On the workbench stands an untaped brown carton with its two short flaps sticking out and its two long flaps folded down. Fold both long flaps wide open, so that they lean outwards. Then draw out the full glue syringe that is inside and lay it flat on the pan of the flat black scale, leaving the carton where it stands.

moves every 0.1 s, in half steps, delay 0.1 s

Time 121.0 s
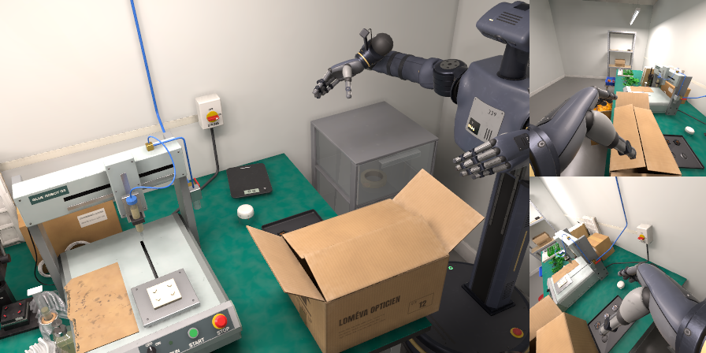C535 R544670607462561430417511555096t515488623i521606624m504606625r487607622l472604602e592679695 L613663492437568538571530564096t515512623i521394624m504394625r487393622l472396602e687705453

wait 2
L494500500
L486502497500502500500
L478502497e482504503
L470504497500504498500e476504503
L462508496498504496500e472504503
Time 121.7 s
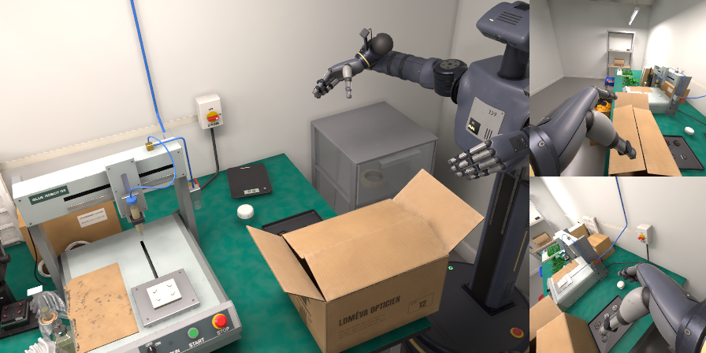C535 R544670607462561430417511555096t515488623i521606624m504606625r487607622l472604602e592679695 L609664492438568539572529563096t515512623i521394624m504394625r487393622l472396602e686706453

L452512496498504496500e470504505
L444514499496506498500e466504506
L436518503494508496500e460504506
L428524507490508494500
L419530510488506493500
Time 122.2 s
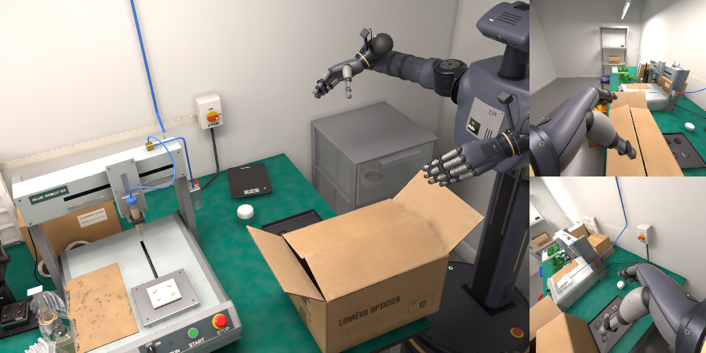C535 R544670607462561430417511555096t515488623i521606624m504606625r487607622l472604602e592679695 L594668492444572540577528557096t515512623i521394624m504394625r487393622l472396602e676707454

L415536516484508493500
L413540524480508493500e445494514
L411546528476508491500e445488514
L412552532470510491500e443486517
L414556538466512490500e443484519
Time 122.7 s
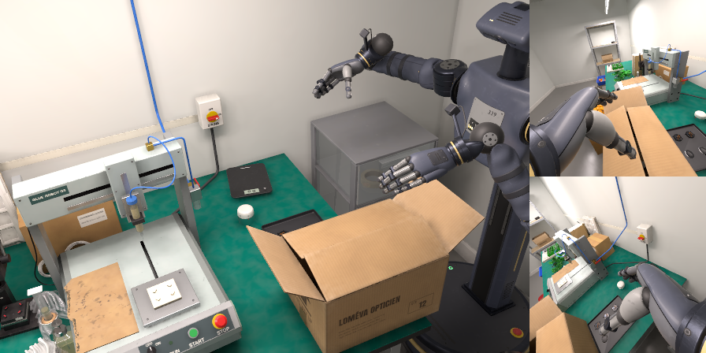C535 R544670607462561430417511555096t515488623i521606624m504606625r487607622l472604602e592679695 L571680498453583530584531545096t515512623i521394624m504394625r487393622l472396602e661705458

L416558540462512492500e443480521
L420558540458512492500e443478523
L426560539454512492500e445474526
L432558533452512494500e449472526
L439554527450512496500e453472526
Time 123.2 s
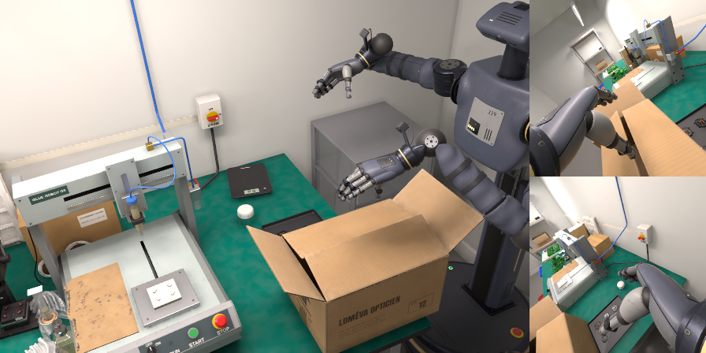C535 R544670607462561430417511555096t515488623i521606624m504606625r487607622l472604602e592679695 L551695506462593503590536524096t515512623i521394624m504394625r487393622l472396602e645699464

L445548524448512496500e457468524
L451542518448512498500e461468524
L457538512450510498500e465470524
L464530508454510498500e469476525
L468522503458510500500e475478521
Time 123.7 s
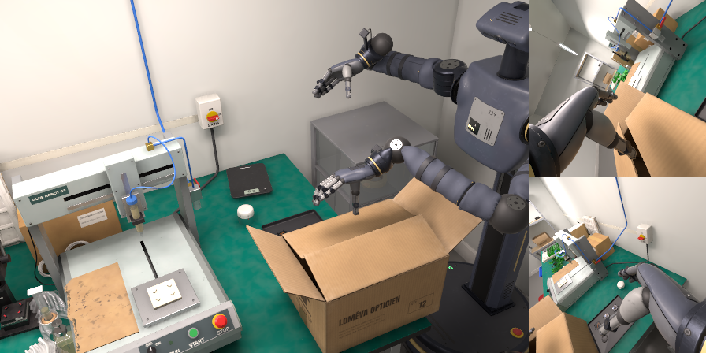C535 R544670607462561430417511555096t515488623i521606624m504606625r487607622l472604602e592679695 L535708511464584459593536493096t515512623i521394624m504394625r487393622l472396602e633690472

L472518499460510500500e479476517
L476512497466508500500e481476515
L480508497472506501500e485482513
L486504497478504499500e489490512
L492502498484502499500e492494510
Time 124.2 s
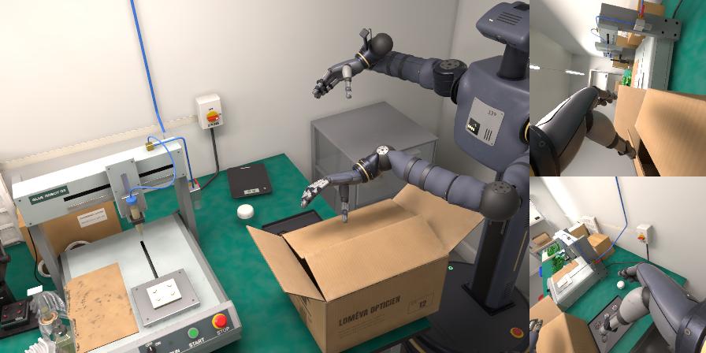C535 R544670607462561430417511555096t515488623i521606624m504606625r487607622l472604602e592679695 L528712509460566437592531475096t515512623i521394624m504394625r487393622l472396602e627684476

L496504498492502500500e496494504
hold
L500500500500500500500
hold
hold
L504516490
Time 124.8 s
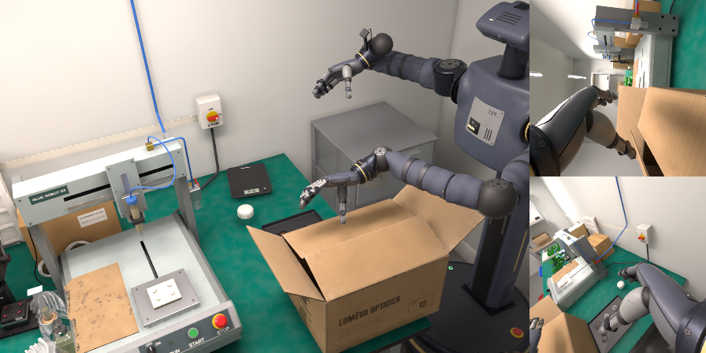C535 R544670607462561430417511555096t515488623i521606624m504606625r487607622l472604602e592679696 L527712509460563433592529472096t515512623i521394624m504394625r487393622l472396602e626683478

L509534480
L511544472
L511544472
L511542472
L511532474
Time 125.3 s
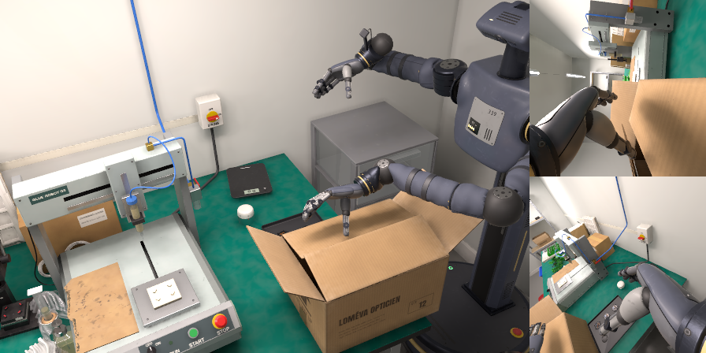C535 R544670607462561430417511555096t515488623i521606624m504606625r487607622l472604602e592679696 L529720504460563433592529472096t515512623i521394624m504394625r487393622l472396602e630688474

L511524474
L511516474e515498485
L511492474
L509466478
L509454476
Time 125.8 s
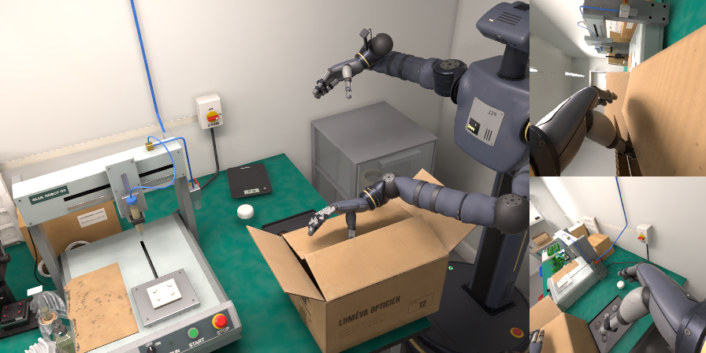C535 R544670607462561430417511555096t515488623i521606624m504606625r487607622l472604602e592679695 L532725497460563433591529472096t515512623i521394624m504394625r487393622l472396602e634689470

L513452471
L516448461
L520446451
L527446435500500498500e548466464
L532454419e556466462
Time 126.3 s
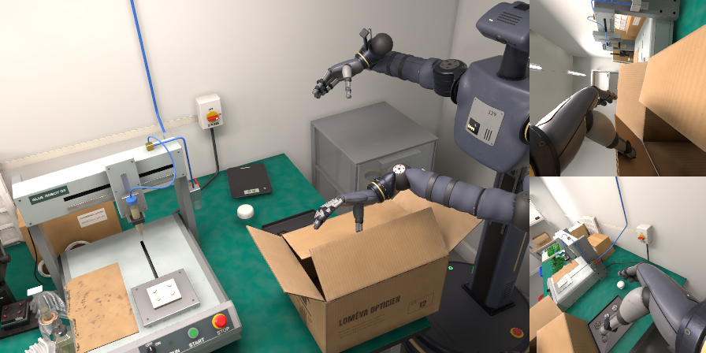C535 R544670607462561430417511555096t515488623i521606624m504606625r487607622l472604602e592679695 L535712487460563433591529472096t515512623i521394624m504394625r487393622l472396602e641683463

L536468410502500498500e566476461
L538486406504500496500
L538508408t499501500
L534524411502500498500
L531542423502502496500
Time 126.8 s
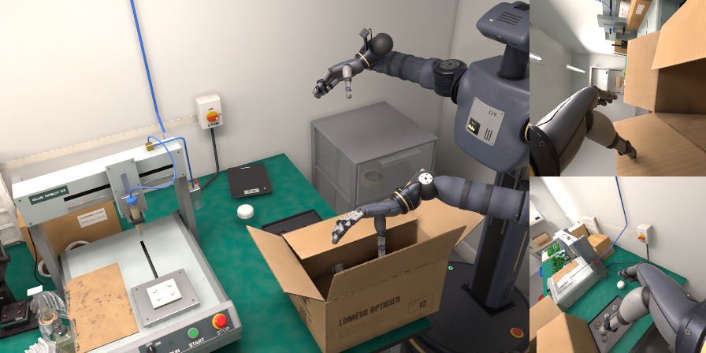C535 R544670607462561430417511555096t515488623i521606624m504606625r487607622l472604602e592679695 L545705463461565435592527472096t515512623i521394624m504394625r487393622l472396602e659678453

L525542441
L507498486504498500500e510492496
L493452530510496502500
L492452546518494505500
L500480538528490507500
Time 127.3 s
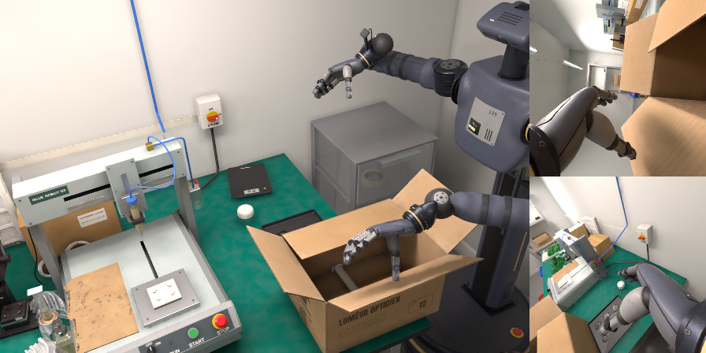C535 R544670606462561430417511555096t515488623i521606624m504606625r487607622l472604602e592679695 L549707454462568438592528474096t515513623i521394624m504394625r487393622l472396602e666678451

L505500526534490510500
L509510520534490512500
L511512519534488512500
L509512520534488510500
L509512522532490509500
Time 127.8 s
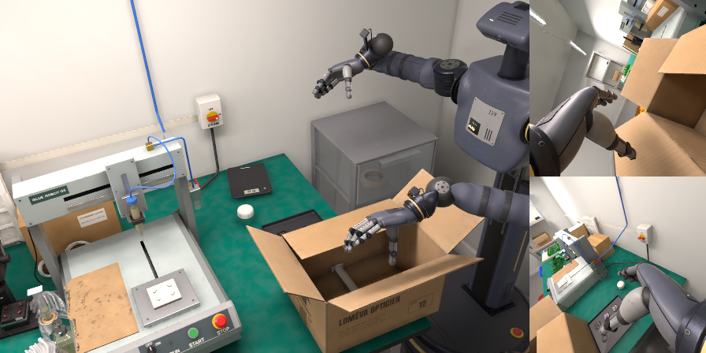C535 R544670606462561430417511555096t515488623i521606624m504606625r487607622l472604602e592679695 L550707462460581456591541494096t515513623i521394624m504394625r487393622l472396602e666680451

L509512520532490509500e514512497
L511512519534490510500e510510498
L511514519534488510500e510512498
L511514519534488512500
L509512518534490512500
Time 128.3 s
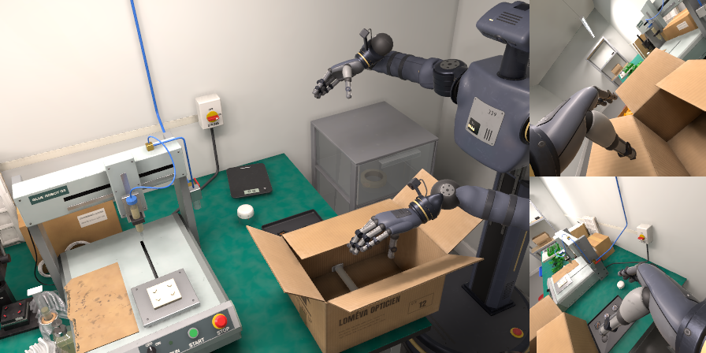C535 R544670607462561430417511555096t515488623i521606624m504606625r487607622l472604602e592679695 L553711469456587479586547517096t515513623i521394624m504394625r487393622l472396602e669684450

L509514520532490509500
L509514520532490509500
L511516521534490510500
L511514521534490510500
L511514519534488510500
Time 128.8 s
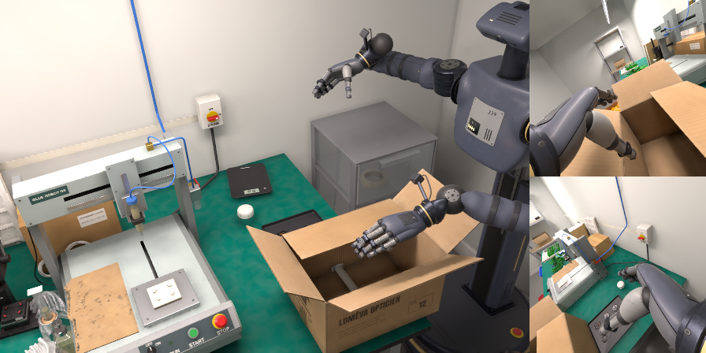C535 R544670607462561430417511555096t515488623i521606624m504606625r487607622l472604602e592679695 L555715476449586502579546541096t515513623i521394624m504394625r487393622l472396602e673690450

L511516521534488512500
L509520522532490511500
L507526526532490509500e508524504
L503540532530490509500e500530508
L498554540524492507500
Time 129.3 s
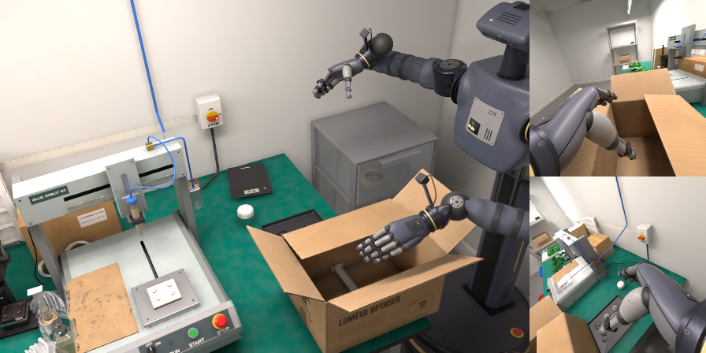C535 R544670607462561430417511555096t515488623i521606624m504606625r487607622l472604602e592679695 L558719482439576522569537562096t515513623i521394624m504394625r487393622l472396602e677696451

R500500500 L492562542514496505500
L486562541
L484540537
L486510533
L491476524
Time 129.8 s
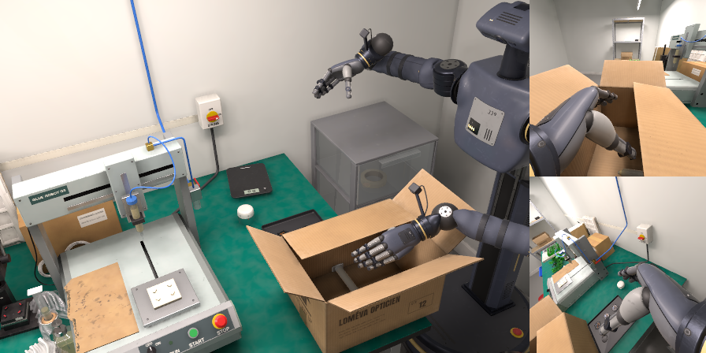C535 R544670607462561430417511555096t515488623i521606624m504606625r487607622l472604602e592679695 L555734493435571528565532569096t515513623i521394624m504394625r487393622l472396602e672708456

L495452516e480478497
L493438520
L489434530t501499500
L482430541
L478428551e441476513
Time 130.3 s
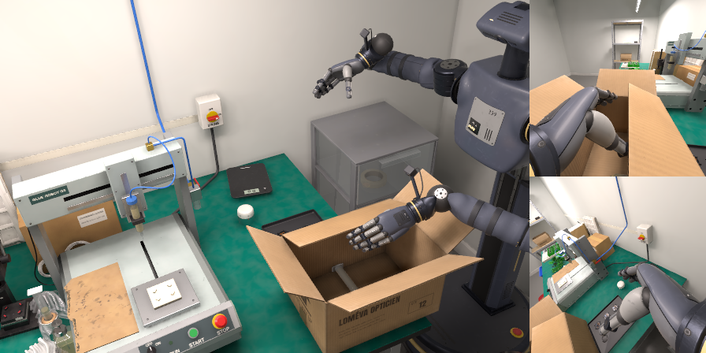C535 R544670606462561430417511555096t515488623i521606624m504606625r487607622l472604602e592679695 L553721500435571528565532569096t514512623i521394624m504394625r487393622l472396602e665705456

L473434567498500500500
L470442579496498500500t501501500
L466456587496498500500
L462472592496498502500e413492558
L462494594e421496563
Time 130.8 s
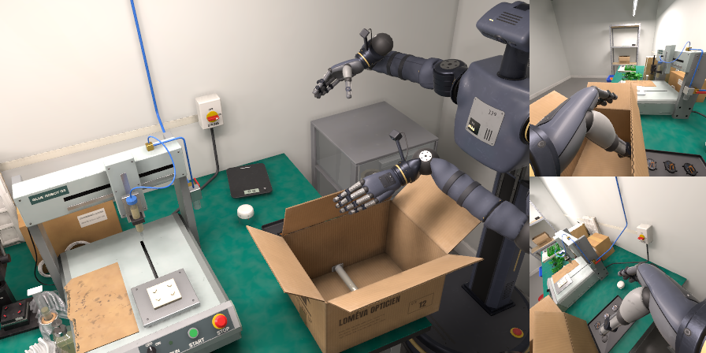C535 R544670607462561430417511555096t515488623i521606624m504606625r487607622l472604602e592679695 L545705519435572526565533569096t515512623i521394624m504394625r487393622l472396602e645701465

L464514590496500500500e431506567
L468534581496500500500e445518566
L475538565498498502500t500490502i500504501m500504500r500504500l500503502e462518554
L489508530t500483502i500512501m500512500r500512500l500509505
L502470496498500500500t500484501i500513501m500512500r500512500
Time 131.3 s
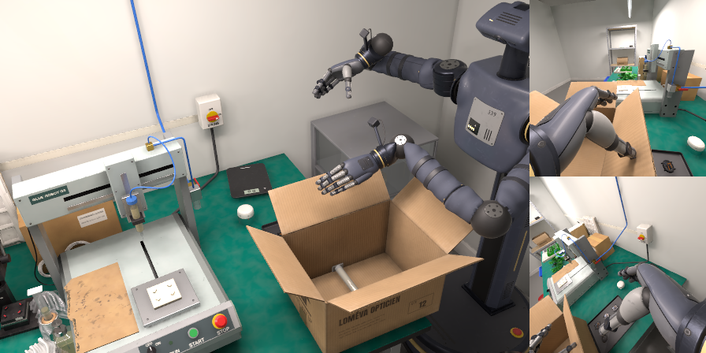C535 R544670607462561430417511555096t515488623i521606624m504606625r487607622l472604602e592679695 L536709542435572523564536568096t515510623i521396625m504395625r487394622l472396603e627703482

L511456478t500489500i500511500m500512500r500512500l501509504
L511462476500500500500t500490500i500511500m500512500r500512500l501510503
L507478484t500494500i500511500m500512500r500512500l500510502
L502494496t500494500i500504500m500506500r500505500l500507501
Li500504500m500505500r500505500l500505500
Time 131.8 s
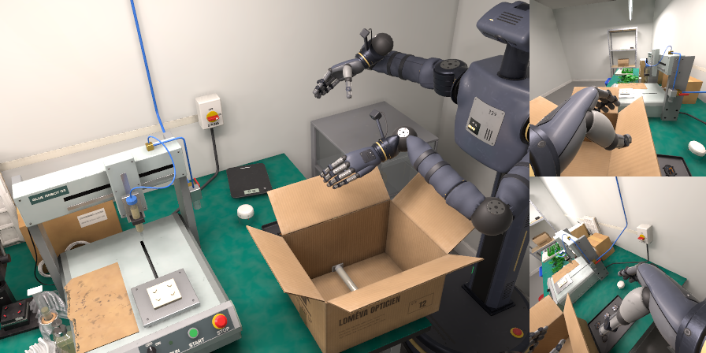C535 R544670606462561430417511555096t515488623i521606624m504606625r487607622l472604602e592679695 L537701539435572523564536568059t515489625i521416626m504415625r488415622l473413609e628699480

Lt500496500m500501500
Lt501483497i500510499m500505499
R502500496t500504501i500496501m500496500r500496500l500497502 L502496496t500495499i500503499m500502499
R503506476504496500500t500512501i500488501m500488500r500488500l500491505 L513482487t499504500i500499500m500501500
R504512450510490500500i500487501m500488500r500488500 L527466475t499509501
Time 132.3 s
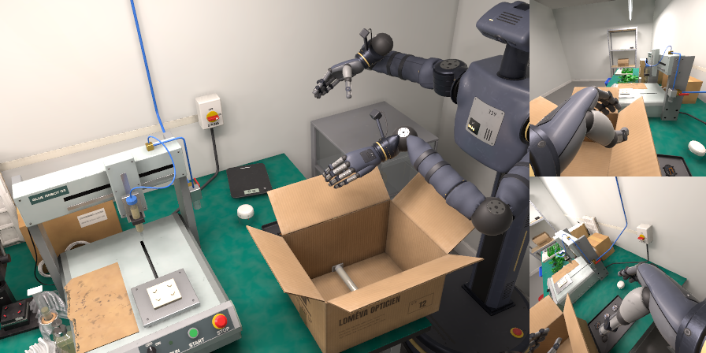C535 R544670606462561430417511555096t515489623i521604625m504605625r487606622l472604603e592679695 L537701539435572523564536568039t516477623i521425625m504421625r488420622l473418609e628699480

R506520422516486501500t500512500i500489500m500488500r500489500l501491504 L544450460500498500500e526474461
R508524402520484501500t500512500i500489500m500488500r500488500l501490503 L554436448e534464451
R511526394522482503500t500513500i500489500m500488500r500488500l501490502 L561432445498498502500e540462450
R511528394522482503500t500505500i500499500m500499500r500494500l500495501 L563432443
R511526396520482501500t501518498i500493499m500496499r500495500l500495500 L567438443500498500500
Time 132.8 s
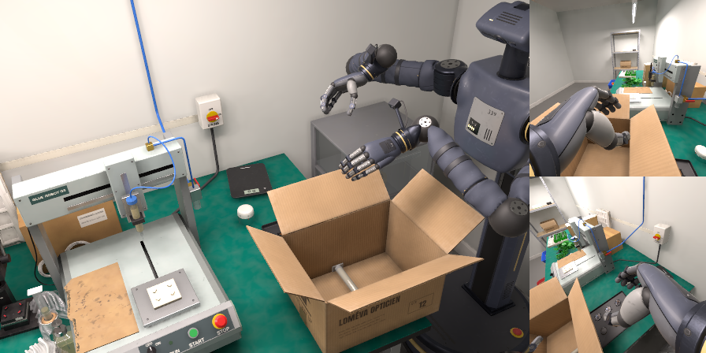C535 R546676585470571436410502544060t515509624i521584626m504585625r488585622l473587609e576680675 L549687528433572521562537569050t515485624i521421625m504421625r488420622l473418609e635692470

R511526396520482501500t500499500i500499500m500499500e464478404 L569446441500498500500
R511528394522482501500t501515498i500490499m500493499l500497500 L571456437498498500500
R511530396522482503500t499495500i500499500m500497500 L575462433498498500500
R510538400522480503500t500496500e486486413 L577470431e594480454
R508548406522478501500 L577474431500498502500
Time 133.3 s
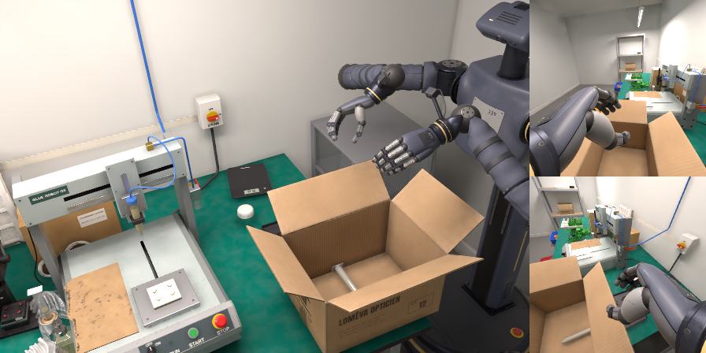C535 R549685556480583448404494527042t516522623i521576625m504580625r488580622l473582609e566676648 L569673510433571519561539570050t515485624i521421625m504421625r488420622l473418609e653686457

R504560414524478501500 L577476431498498502500
R502572422526478501500 L577478431498498500500
R501580432528476501500 L575480431
R499586440528476503500 L573480435500498500500
R499590444526476503500 L558482451
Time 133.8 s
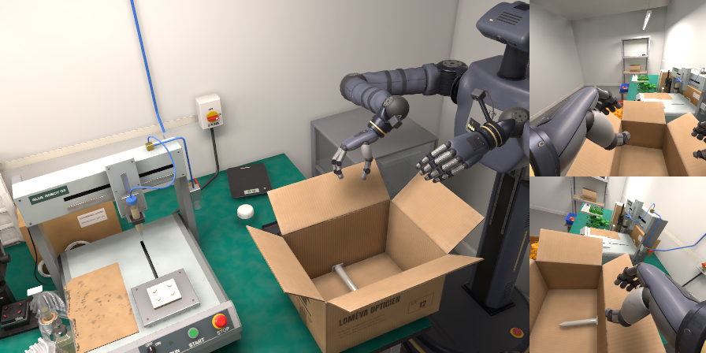C535 R550703534488594467401489504050t515514624i521579625m504580625r488580622l473582609e565677627 L590666491432571517559540570050t515485624i521421625m504421625r488420622l473418609e686682448

R498592446526476501500 L539488468
R496592446526476501500 L517496483
R495592444526476501500 L502498494
R497594444528476501500 L498500498500498500500
R498588448526476501500e529536431 L500500500
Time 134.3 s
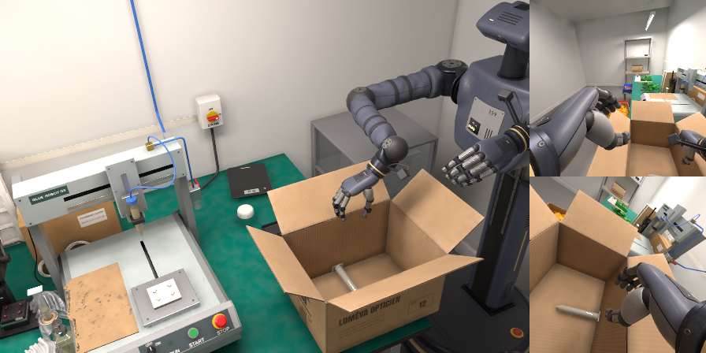C535 R550728519491599490403489478050t515514624i521579625m504580625r488580622l473582609e569683610 L599663483432571517559540571050t515485624i521421625m504421625r488420622l473418609e705678449

R500568458520482501500e526528449
R501548474512488501500e520520461
R501524488506494500500
hold
hold
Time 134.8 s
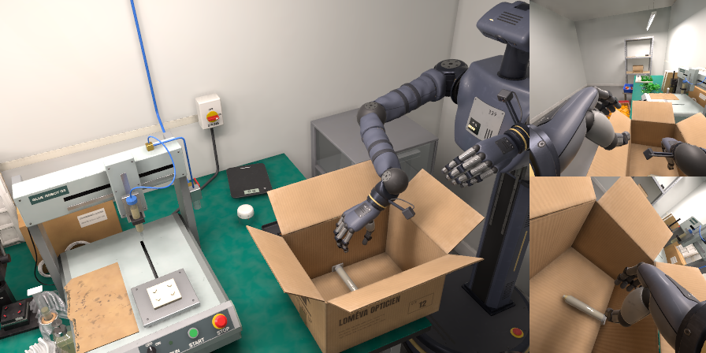C535 R550744509491599506408494462050t515514624i521579625m504580625r488580622l473582609e575689597 L600663482431571516558540571050t515485624i521421625m504421625r488420622l473418609e704678449

hold
hold
R500500500e498472494
Re498440490
Re501428486
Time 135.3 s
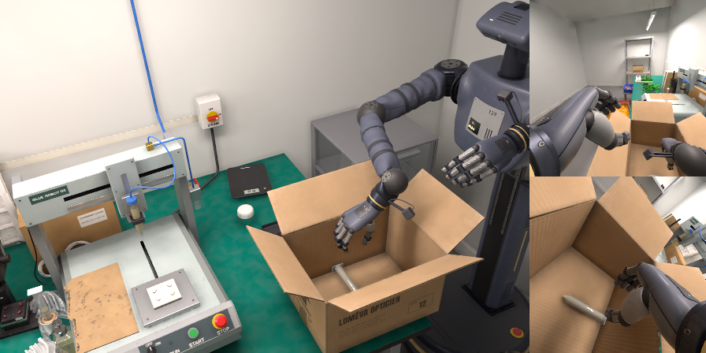C535 R550745509491599506408494462050t515514624i521579625m504580625r488580622l473582609e575686597 L599664482431571516558540571050t515485624i521421625m504421625r488420622l473418609e704678449

Re509430482 Le504498498
Re515432479
Re519436479
Re525438475
Re531440471
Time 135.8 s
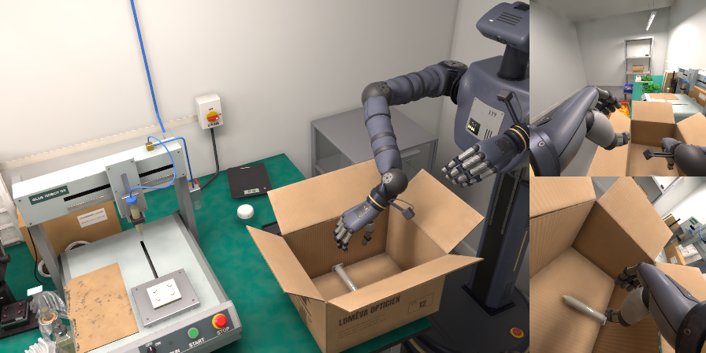C535 R550745509491599506408494462050t515514624i521579625m504580625r488580622l473582609e578667592 L599663482431571516558540571050t515485624i521421625m504421625r488420622l473418609e704678449

Re535446470
Re540452466
Re546454464
Re548462464
Re533476475
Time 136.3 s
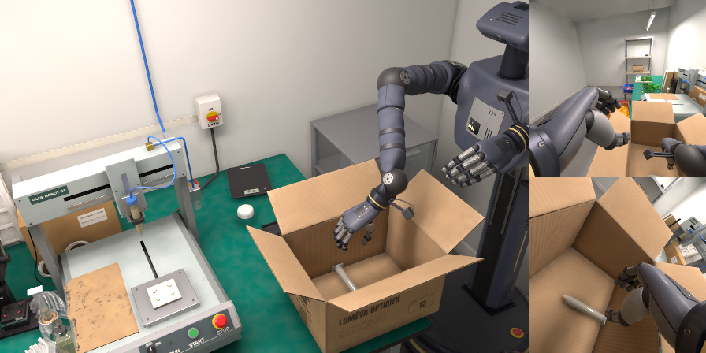C535 R550745509491599506408494462050t515514624i521579625m504580625r488580622l473582609e588653583 L599663482431571516558540571050t515485624i521421625m504421625r488420622l473418609e704678449

hold
hold
hold
R500504502 L500504500
R500514500e502514500 L500514500e502514500
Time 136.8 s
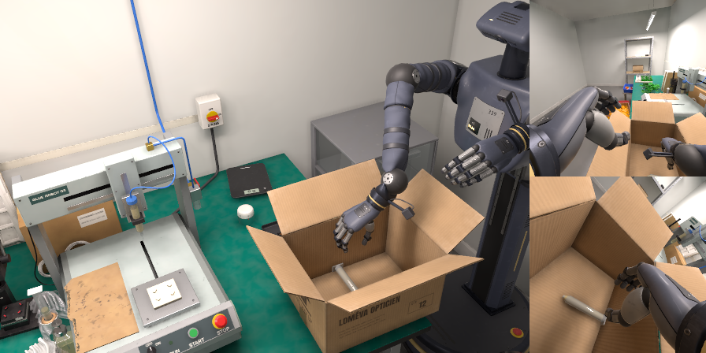C535 R550744509491599506408494462050t515514624i521579625m504580625r488580622l473582609e592650579 L599663483431571516558540571050t515485624i521421625m504421625r488420622l473418609e705677449

R500528500e502528500 L500526500e500530500
R500540500e500538500 L500538500e502540500
R498548500e498544498 L498550500e510540502
R500544500e500542498 L500544502e506536502
R502540500e500538500 L500538502e502538500
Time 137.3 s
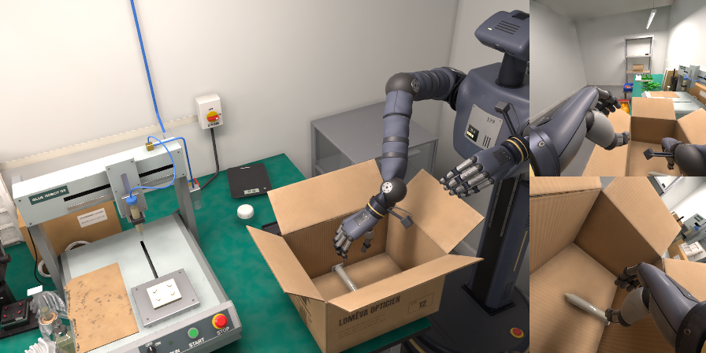C535 R549753509491599506408494462050t515514624i521579625m504580625r488580622l473582609e592658579 L599673482431571516558540571050t515485624i521421625m504421625r488420622l473418609e706685449

R502534502e500536500 L502534500e502536500
R500536500e500536500 L500536500e500538500
R500534500e500534500 L500534500e500536500
R500532500e502532500 L500532502e500534500
R500534500e502536500 L500534502e500538500
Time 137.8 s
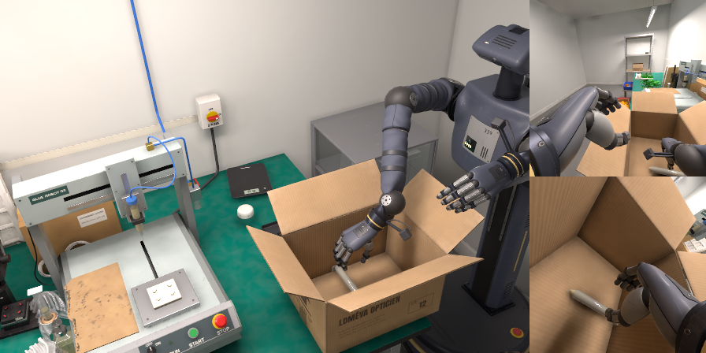C535 R550764509491599506408494462050t515514624i521579625m504580625r488580622l473582609e592668579 L599683482431571516558540571050t515485624i521421625m504421625r488420622l473418609e706695449

R500538500e500540502 L500540500e500542500
R500540500e500540502 L500540500e502542500
R500536502e500536502 L500534500e498542500
R500524502e500528504 L500524500e492538498
L500510502e492522498
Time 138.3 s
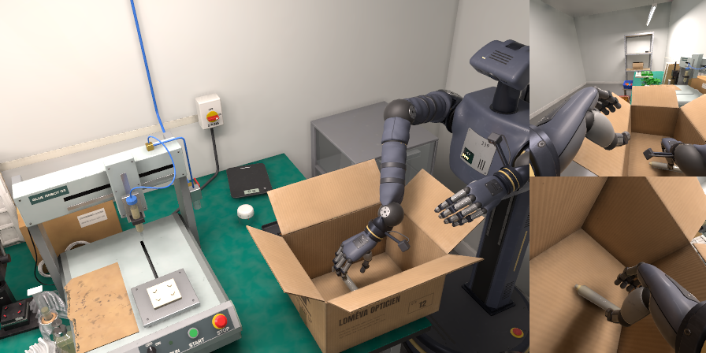C535 R550774509491599506408494462050t515514624i521579625m504580625r488580622l473582609e592679579 L599693482431571516558540571050t515485624i521421625m504421625r488420622l473418609e706706449

hold
R500500500
hold
hold
R500520500t500504500i500496500m500496500r500496500l500497500e490518502
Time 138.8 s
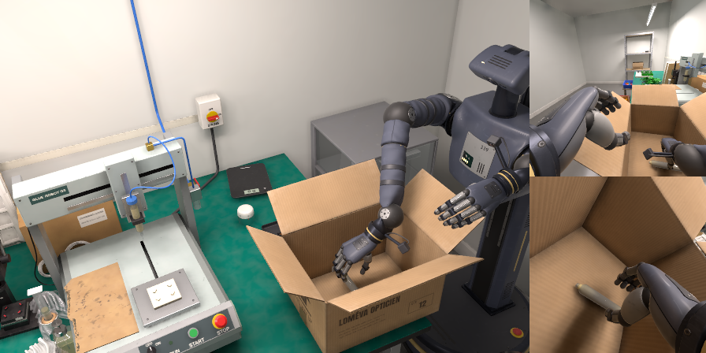C535 R550775509491599506408494462050t515514624i521579625m504580625r488580622l473582609e592681579 L599694483431571516558540571050t515485624i521421625m504421625r488420622l473418609e704708449

R500540500500498500500t500505500i500495500r500495500l500496500e482536503
R498544500i500495500m500496500r500495500l500496500e478544505
R498540500t500501500i500499500m500501500r500497500l500497500e482540505
R500534500t500506500i500497500m500499500l500498500e486536503
R502526500t500501500i500499500m500500501e490526506
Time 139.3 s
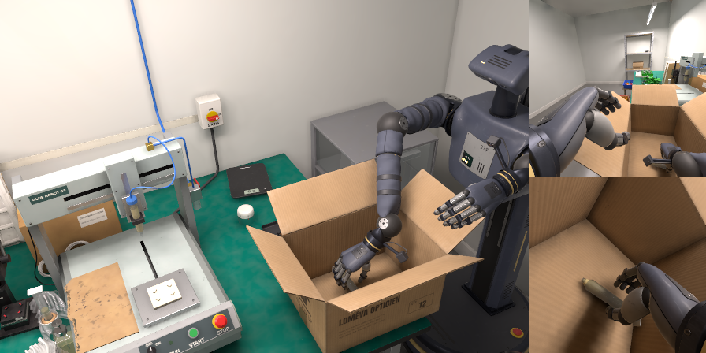C535 R549785509491599506408494461042t515519624i521574625m504576625r488575622l473577609e588689580 L599694483431571516558540571050t515485624i521421625m504421625r488420622l473418609e704708449

R500514502t500507499i500496499m500497500e494516500
Rt499500500i500499500m500500501
R500500500t499498501i500501501m500498500
Rt500501501i500498501m500496500r500495500l500497500
Rt500504500i500495500m500494499l500496500
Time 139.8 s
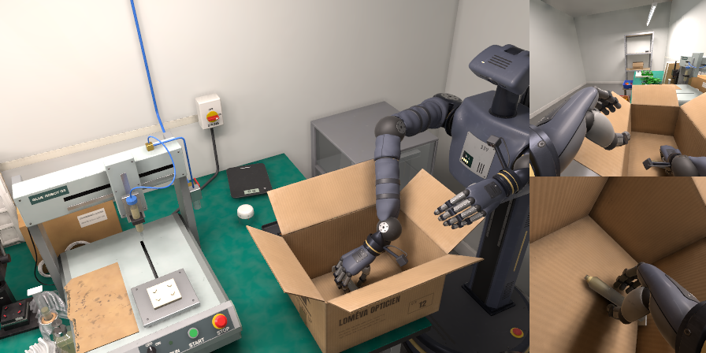C535 R550788509491599506408494461037t515521624i521572626m504574626r488574622l473576609e587693581 L599694483431571516558540571050t515485624i521421625m504421625r488420622l473418609e705708449

Rt500505500i500494500m500495500r500495500l500496500
Rt500505500i500494500m500495500r500495500l500495500
Rt500504500i500494500m500495500r500495500l500495500
Rt500504500i500494500m500495500r500495500l500495500
Rt500500499i500498500m500495500r500495500l500495500
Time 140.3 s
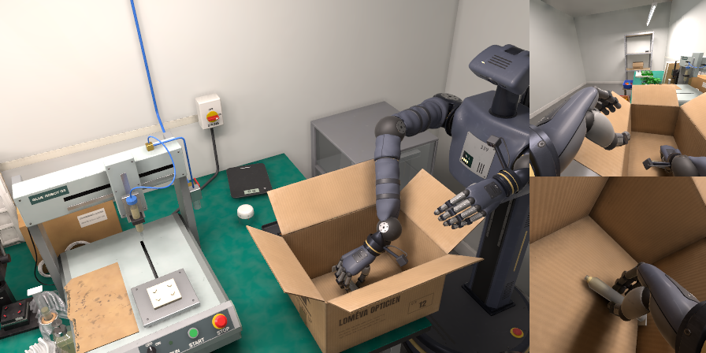C535 R550788509491599506408494461022t515528625i521564626m504566625r488565622l472569609e587693581 L599694483431571516558540571050t515485624i521421625m504421625r488420622l473418609e705708449

Rm500495500r500495500l500495500
Rm500495500r500494500l500494500
Rt500504500i500496499m500500499r500495500l500493500
Rt501512498i500493498m500500499r500498499
Rt502519496i500490497m500499499r500498499
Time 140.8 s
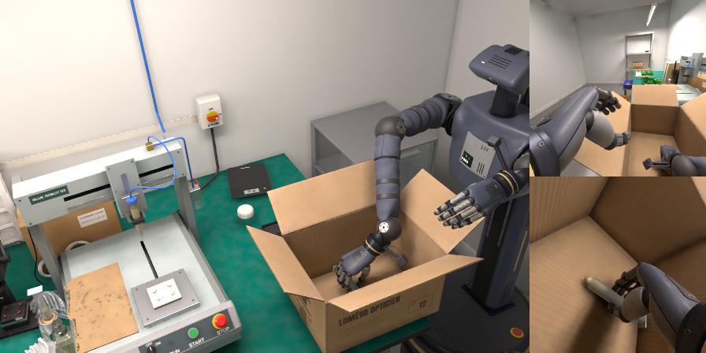C535 R550788509491599506408494461021t515526624i521562626m504561625r487559622l472560609e587693581 L599694483431571516558540571050t515485624i521421625m504421625r488420622l473418609e705708449

Rt502519495m500497499r500497499
Ri499489497m500495499r500497499l500499500
Rt501518495
Rr501496499
Rr501497499
R500498498
R505486488e498502504
R507466476e494504508
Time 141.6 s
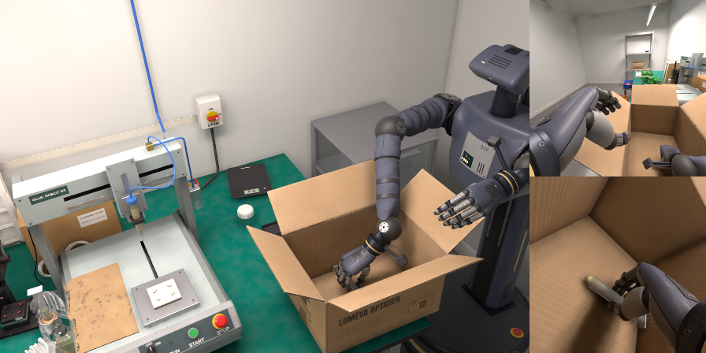C535 R550787509491599506408494461018t515528625i521561626m504561625r488559622l472557609e587693581 L599694483431571516558540571050t515485624i521421625m504421625r488420622l473418609e705708449

R509440472e489500512
R511418472e485496519
R507404474498500502500e485492521
R505400478496500504500e485494519
R499398488492500506500e481492527
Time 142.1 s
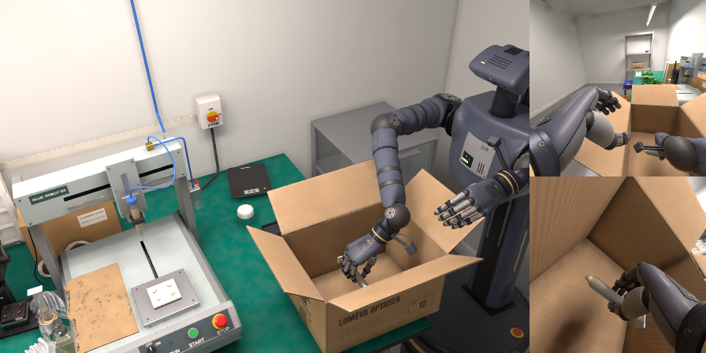C535 R552767501490599505408492461018t515528625i521561626m504561625r488558622l472557609e584692584 L599694483431571516558540571050t515485624i521421625m504421625r488420622l473418609e704708449

R492398498488500509500e476490537
R484398509483500513500e470496545
R479398515481500517500e468504553
R477400519481500517500e474496551
R477402519481500517500
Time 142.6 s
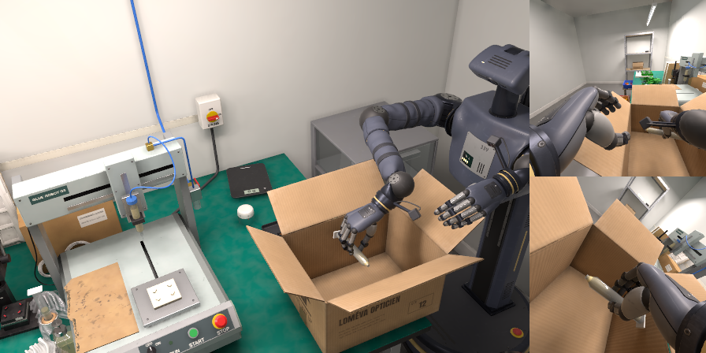C535 R548738502478597491410476464018t515528625i521561626m504561625r488558622l472557609e577691595 L599694483431571516558540571050t515485624i521421625m504421625r488420622l473418609e705708449

R479400517481500517500
R481400517479500517500
R479400519479500517500
R475402523481500517500
R469408529483502515500
